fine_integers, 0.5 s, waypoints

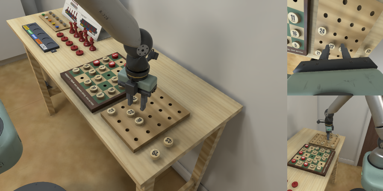R 483 -170 70, 0 0 -100, 38 -92 0, 37. Camera 159 -577 588, 48 56 -68, 78 -63 4
48284,-17049,7048,-30808,-6132,2,3707

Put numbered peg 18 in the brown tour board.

46640,-20646,6085,-31358,-1407,-36,3707
